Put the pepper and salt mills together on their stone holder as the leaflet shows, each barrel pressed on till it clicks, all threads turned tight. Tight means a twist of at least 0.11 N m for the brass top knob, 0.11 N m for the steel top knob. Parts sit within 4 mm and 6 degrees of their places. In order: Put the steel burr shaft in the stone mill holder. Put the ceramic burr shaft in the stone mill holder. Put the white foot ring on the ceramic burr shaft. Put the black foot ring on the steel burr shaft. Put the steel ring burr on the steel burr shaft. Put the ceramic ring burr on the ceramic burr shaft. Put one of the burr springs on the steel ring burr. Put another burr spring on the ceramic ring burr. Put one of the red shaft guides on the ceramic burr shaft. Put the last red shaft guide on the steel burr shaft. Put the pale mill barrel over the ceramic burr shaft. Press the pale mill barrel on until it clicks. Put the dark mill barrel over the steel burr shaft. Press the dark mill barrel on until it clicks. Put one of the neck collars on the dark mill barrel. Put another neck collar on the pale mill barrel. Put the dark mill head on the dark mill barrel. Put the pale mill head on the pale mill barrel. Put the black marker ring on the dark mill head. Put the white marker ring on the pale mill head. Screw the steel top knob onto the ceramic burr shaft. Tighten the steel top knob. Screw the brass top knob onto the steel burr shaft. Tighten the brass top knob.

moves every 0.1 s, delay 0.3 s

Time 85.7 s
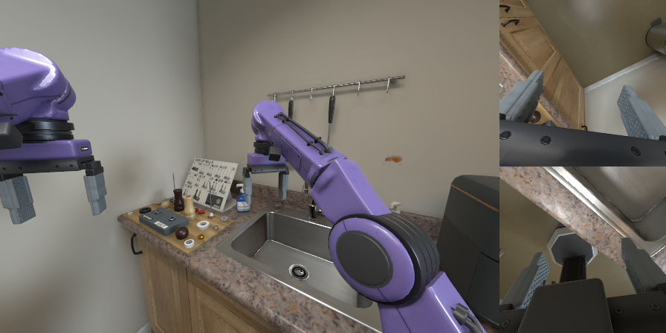C511 R512546361500600500595500530094e542535296 L418536318500600500404500470094e430526248 E483511

hold
R500498500 L500498500
R500495500e500495500 L500495500e500495500
R500489500e500488500 L500489500e500488500
R500482500e501479499 L500482500e500480499
R500475499e499477501 L500475499e500476501
R500469500e497477503 L500469499e501475503
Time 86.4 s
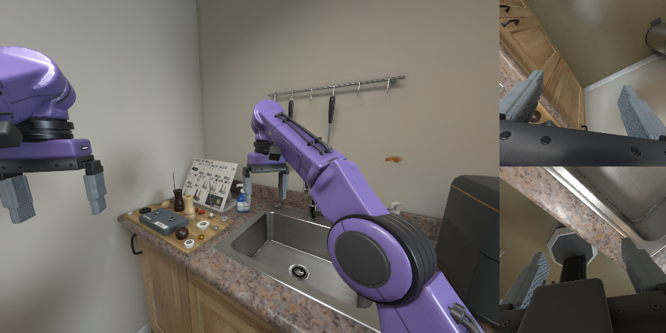C511 R512546361500600500596500530094e542535296 L418536318500600500404500470094e430526248 E483511

R500466500e497475502 L500466500e503473503
R500466501e498473501 L500466501e503472502
R500467500e499471500 L500467501e502471501
R500468500e500471500 L500468500e500471500
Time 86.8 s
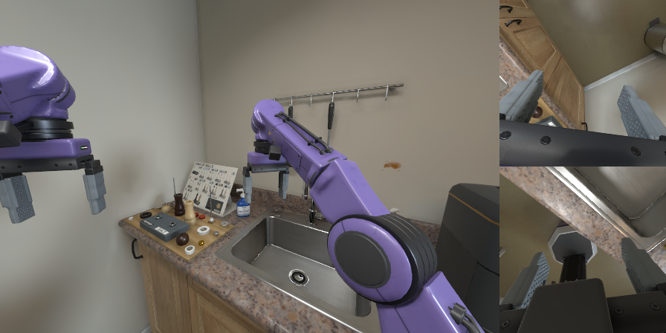C511 R512545361500600500595500530094e541536297 L418535318500600500404500471094e431526249 E483511

R500469500e501471500 L500469500e499471500
R500470501e501471500 L500470500e499471500
R500469501e501471500 L500469500e500470500
R500469501e500471500 L500469500e500470500
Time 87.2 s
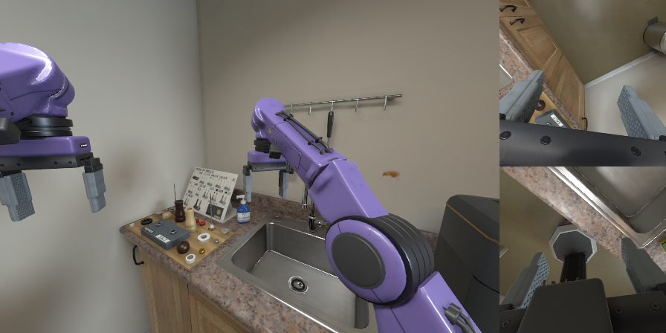C511 R512544361500600501595500530094e541536297 L418534318500600501404500470094e431526249 E483511

R500469500e500471500 L500469500e500471500
R500469500e500470500 L500469500e500471500
R499469500e501470500 L500469500e500471500
R499469500e501471500 L500469501e500471500
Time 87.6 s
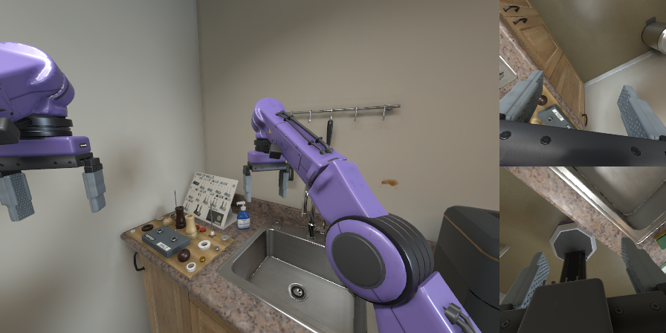C511 R512544361500600501596500530094e541536297 L418534318500600501404500470094e431526249 E483511

R500470501e501471500 L500470501e499471500
R500470501e501471500 L500470500e499471500
R500470501e501471500 L500469500e499470500
R500471500e501471500 L500471500e498471499
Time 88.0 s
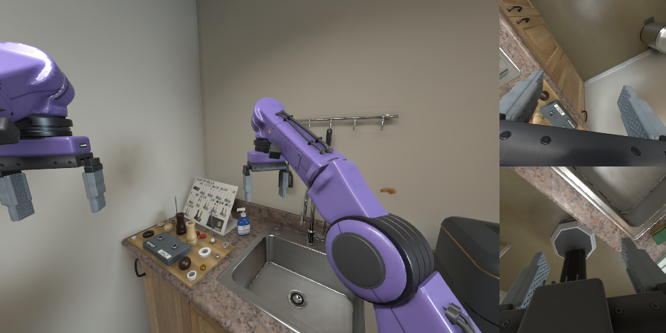C511 R512544361500600501595500530094e541536297 L418534318500600501404500470094e431526249 E483511

R500475500e503467497 L500475500e497469497
R500481500e503473497 L500482500e497475497
R500489500e503483498 L500489500e499484497
hold
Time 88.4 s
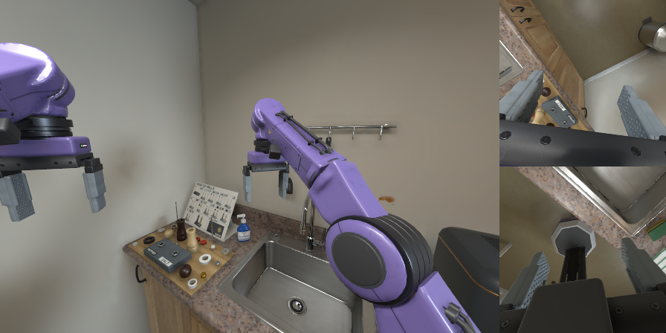C511 R512545361500600500595500530094e541536297 L418535318500600500404500470094e431526249 E483511

hold
hold
hold
hold
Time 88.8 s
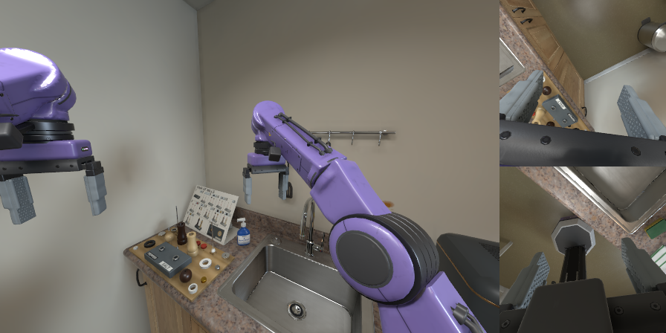C511 R512546361500600500595500530094e542535297 L418536319500600500404500470094e430526249 E483511

B500500501
B501500506
B504500516
B507500529
R497500501 L497501500 B509500540
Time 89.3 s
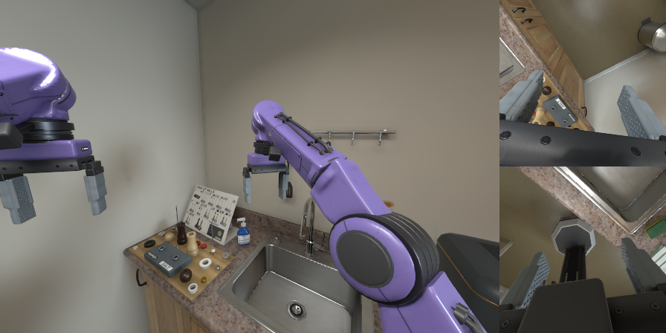C511 R512546361500600500595500530094e542535297 L418536319500600500404500470094e430526248 E483511

B511501550
R496500500 B513501559
B515501567
R498500499 L499499499 B516501572
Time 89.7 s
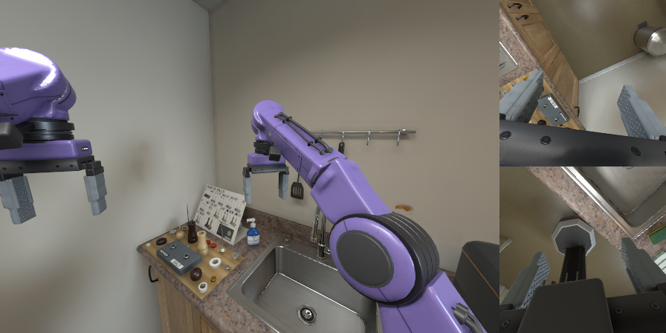C511 R512546361500600500596500530094e539536298 L418536318500600500404500470094e429525247 E483511

L499499499 B518501578
B518501582
B519502584
R498499499 B519502584
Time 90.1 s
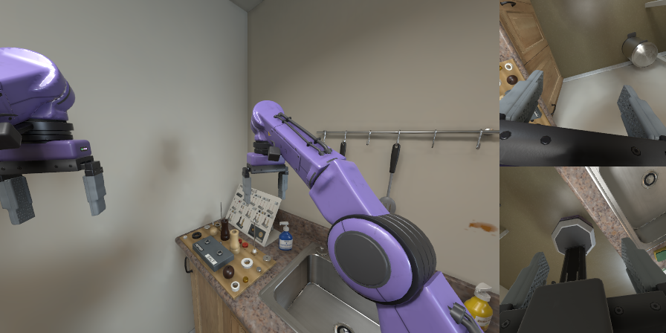C511 R512546361500600500595500530094e539536299 L418536318500600500404500470094e429525247 E483511

L499500498 B519502581
B517501577
B516501573
R502499499 B515501568
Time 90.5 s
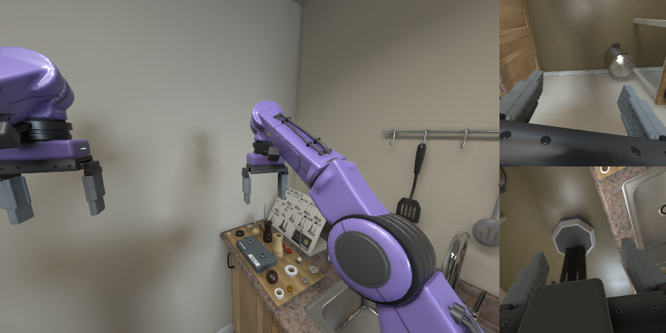C511 R512546361500600500595500530094e539536299 L418536318500600500404500470094e429525247 E483511

R502499499 B514501561
B512501552
L501500500 B509501541
L502499500 B507501531
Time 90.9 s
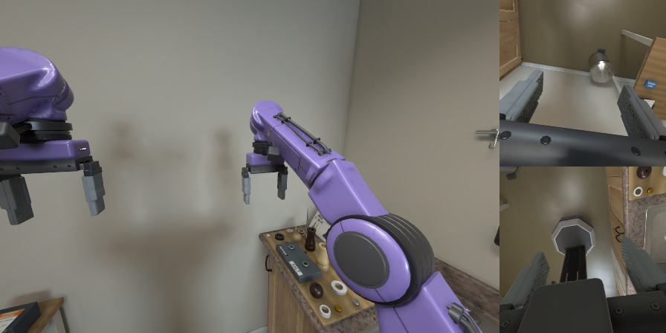C511 R511546361500600500595500530094e539536298 L418536318500600500404500470094e429525247 E483511

R503499499 B504501519
R504499499 B503500508
L503500501 B505500501
R503500500 B514500500
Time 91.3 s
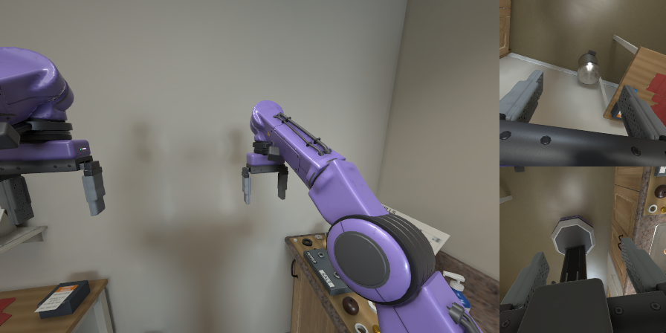C511 R512546361500600500595500530094e541536297 L418536318500600500404500470094e431525248 E483511

B526500500
L498502505 B537500499
B546500498
B553500499
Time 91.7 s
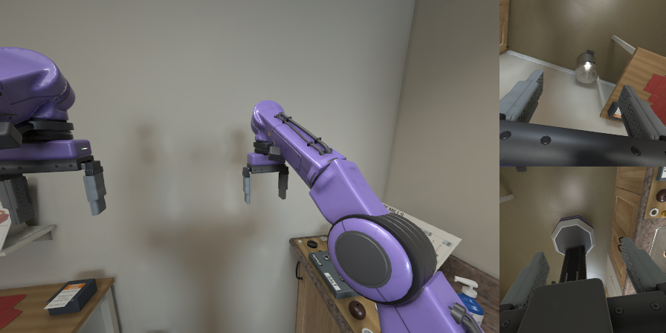C511 R512545362500600501595500530094e540536300 L418535319500600501404500470094e429526252 E483511

R500501502 B560500499
B565500499
B568500499
B569500500
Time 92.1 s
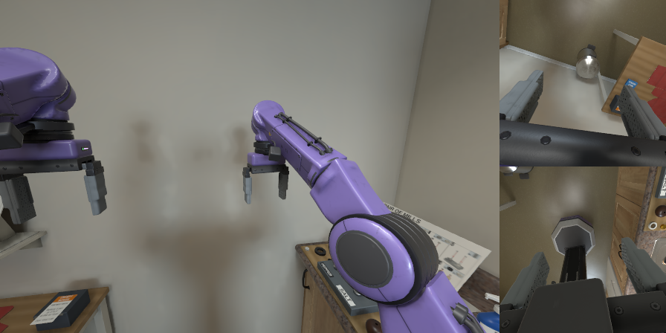C511 R512546361500600500595500530094e541535300 L418536319500600500404500470094e430526252 E483511

B568500500
B565500500
B561500500
B555500501
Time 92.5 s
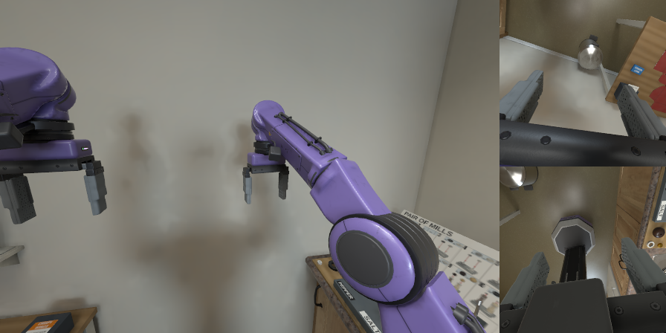C511 R512546361500600500595500530094e541535300 L418536319500600500404500470094e429526252 E483511

B547500501
B538500500
B529500500
B518500500
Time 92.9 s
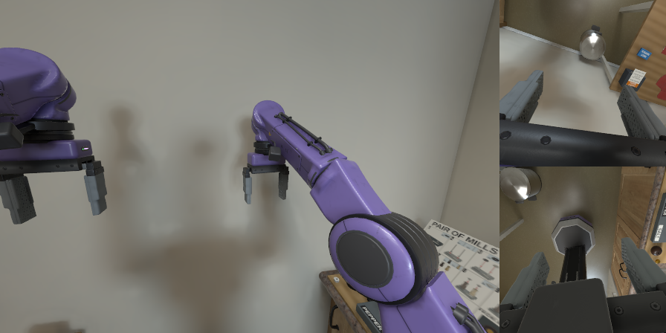C511 R512546361500600500595500530094e541535298 L418536318500600500404500470094e430526250 E483511

hold
B501500497
B500500492
B502500484
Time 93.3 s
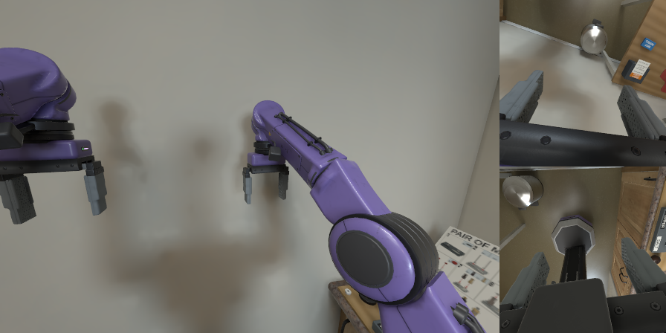C511 R512546361500600500595500530094e542535295 L418536318500600500404500470094e431525247 E483511

B503500477
R501502504 B504500470
L501501503 B505500463
B506500457
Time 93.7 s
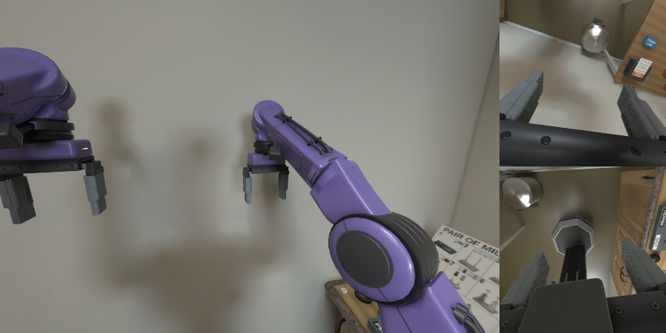C511 R512545361500600501595500530094e543535298 L418535319500600501404500470094e431526251 E483511

B506500451
L502499499 B507500446
R501500500 B508500440
B509500435
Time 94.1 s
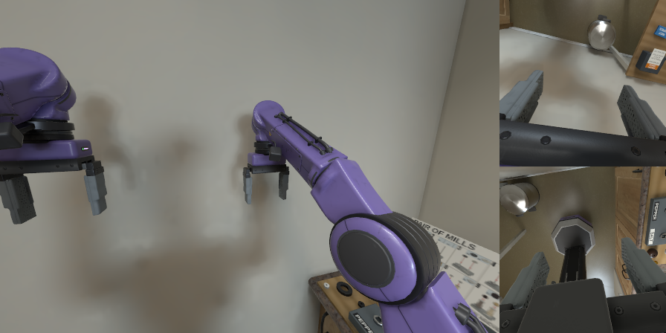C511 R512546361500600500595500530094e544535296 L418536319500600500404500470094e431526250 E483511

B509500430
B509500426
L502499500 B510499422
B510499419
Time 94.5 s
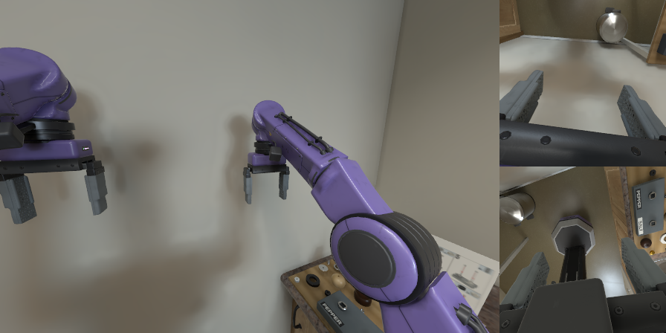C511 R513546361500600500596500530094e545535296 L418536319500600500404500470094e432526251 E483511

B511499416
R501500500 B511499414
R501500500 B512499412
B512499410
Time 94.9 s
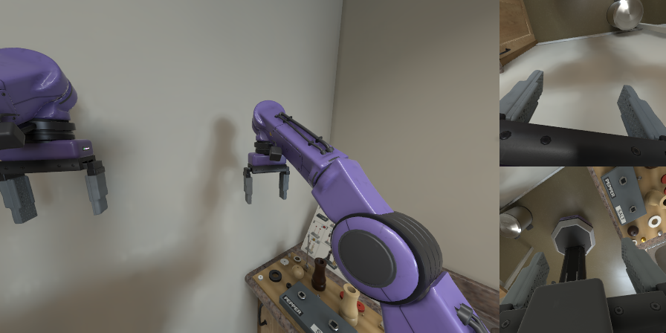C511 R513546361500600500596500530094e545535296 L418536319500600500404500470094e432526252 E483511

B512499409
B511499409
B511499409
B512499410
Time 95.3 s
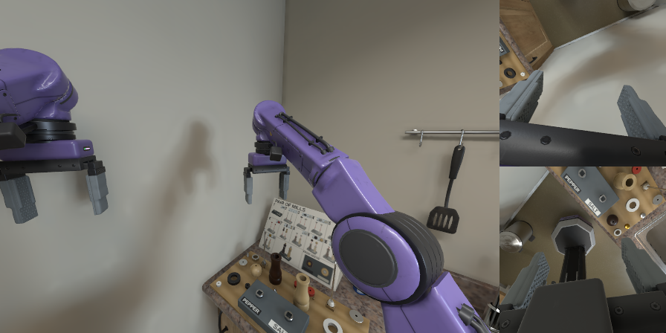C511 R513546361500600500595500530094e545535295 L419536319500600500404500470094e432526252 E483511

B512499412
B511499414
B510499416
B510499419
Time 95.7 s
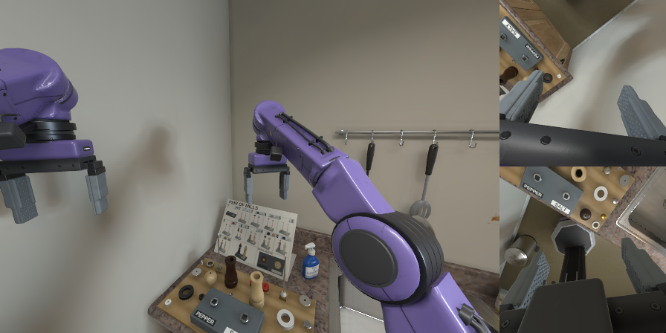C511 R513546361500600500595500530094e545535296 L419536319500600500404500470094e431526252 E483511

B510499422
B510499426
B509499430
B509499436
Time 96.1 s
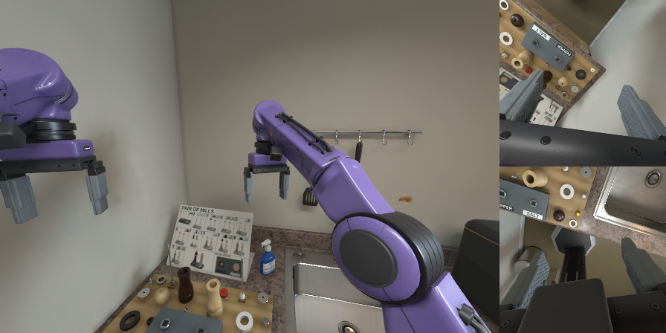C511 R513546361500600500595500530094e545535295 L419536319500600500404500470094e431526252 E483511

L499500499 B508499441
R499499499 B507500446
B506500451
B505500457
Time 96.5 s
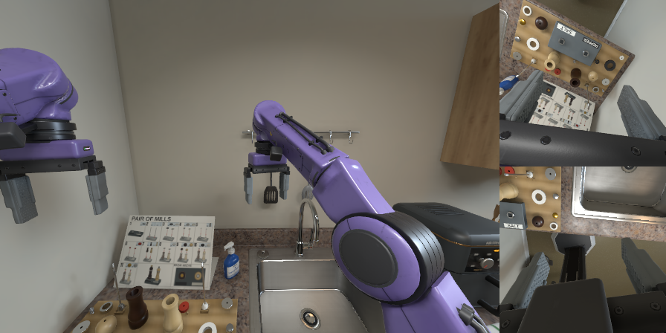C511 R513546361500600500595500530094e544535295 L418536319500600500404500470094e431526251 E483511

R499500499 B505500463
L499500499 B504500470
B503500477
B502500484
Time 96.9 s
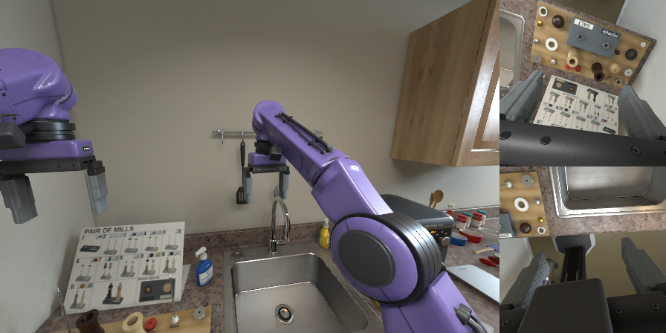C511 R512546361500600500595500530094e543535296 L418536319500600500404500470094e431526250 E483511

R498499499 L498499498 B501500490
hold
hold
hold
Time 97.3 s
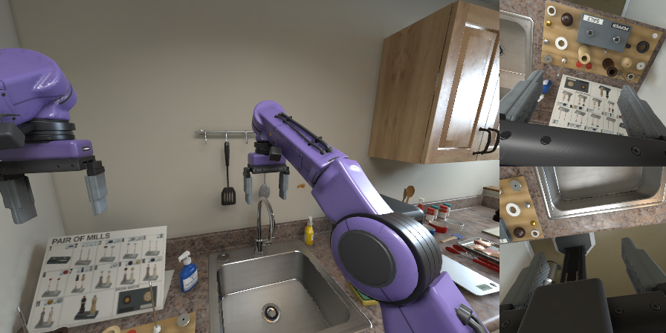C511 R512546361500600500595500530094e542535296 L418536319500600500404500470094e430526249 E483511

hold
hold
hold
E511507
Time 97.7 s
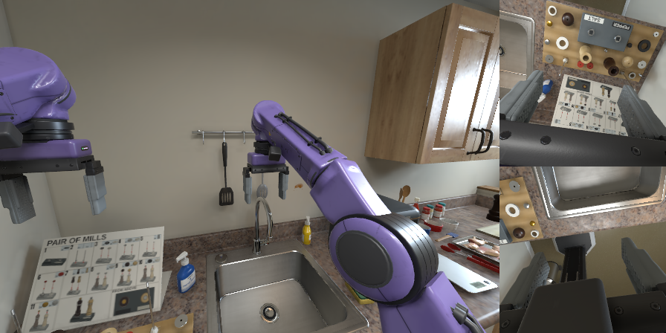C511 R512546361500600500595500530094e542535297 L418536319500600500404500470094e430526249 E483511

E535523
E569545
E603566
E630583
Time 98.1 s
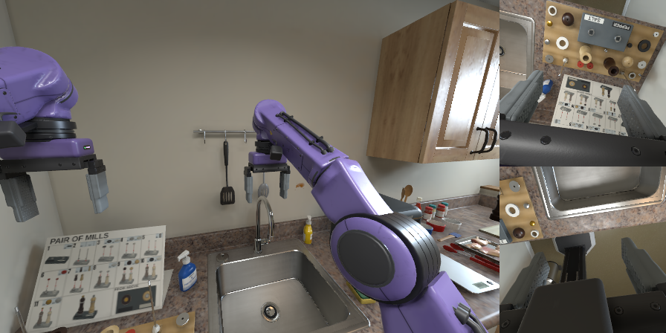C513 R517545361500600500597500526094e544535295 L422535322500600500403500474094e431525252 E485513

E643592
E642591
E626581
E597562
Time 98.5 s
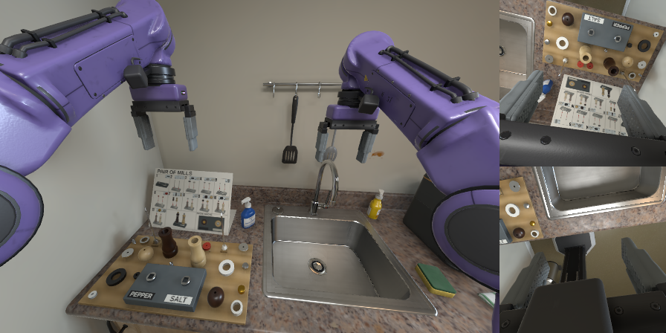C530 R577538340500600500598500479094e571528269 L474528349500600500402500521094e450518282 E512530

E560539
hold
hold
hold
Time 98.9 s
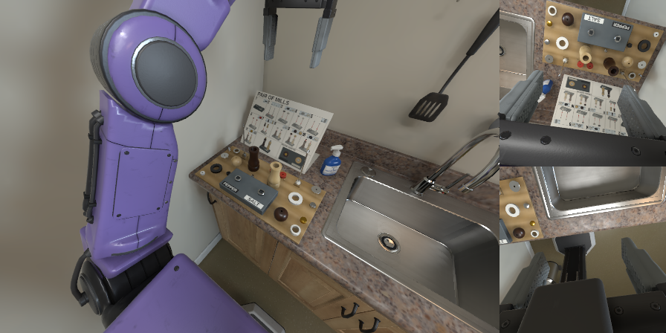C547 R619532298500600500578500438094e582522237 L530522351500600500422500562094e480512302 E539547

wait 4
L501500499
L503501498498499499500
L506502496497499497500
L510504493494498495500
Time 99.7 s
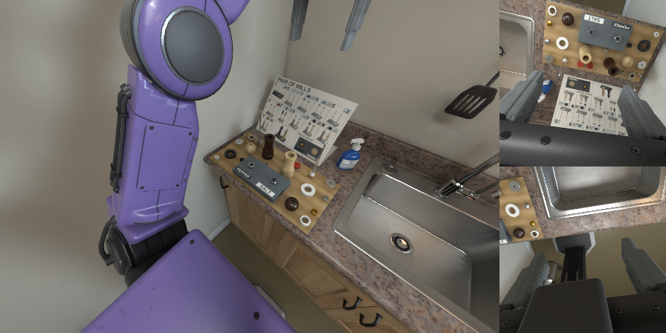C549 R621531293500600500576500435094e582521234 L535521351500600500424500565094e483511303 E541549

L514505490492498492500
L518506487490497490500
L522505484488496488500
L526504482485495487500e492501508
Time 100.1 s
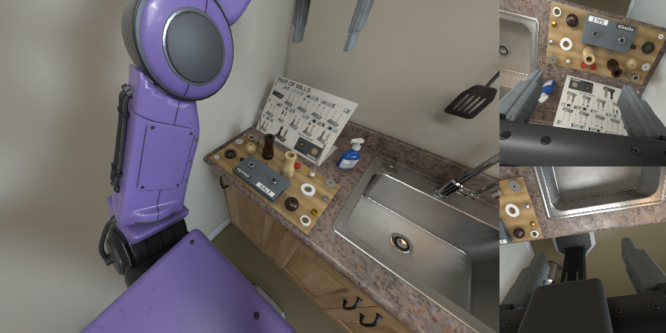C549 R621531293500600500576500435094e582521234 L537522349504600496423505564094e482512304 E541549

L530502479483494485500e491502511
L533499478481493484500e490503512
L536495476479491482500e490502510
L538490475477490481500e489502510
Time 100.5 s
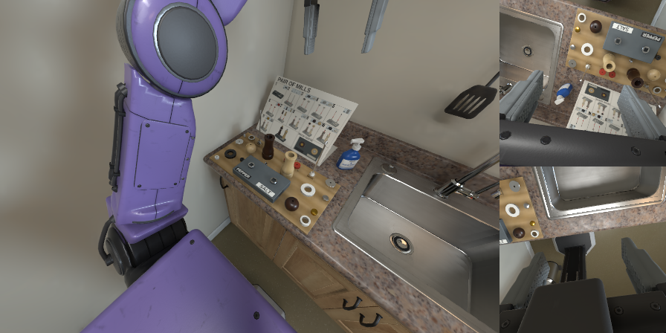C549 R621532293500600500576500435094e582521234 L545524344517597483423524558094e480512306 E541549

L540484474475489480500e488502510
L541478475474489479500e487502511
L541472477472488478500e486502512
L540467480469487478500e484504514
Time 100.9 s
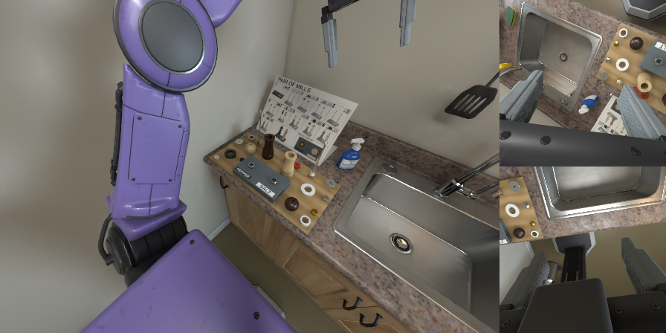C549 R621531293500600500576500435094e582521234 L557522336538585463425552542094e477512309 E541549

L537464485465486478500e481506518
L530463494457486478500e475512525
L520465507447487477500e467520535
L507471524436487478500e459531543
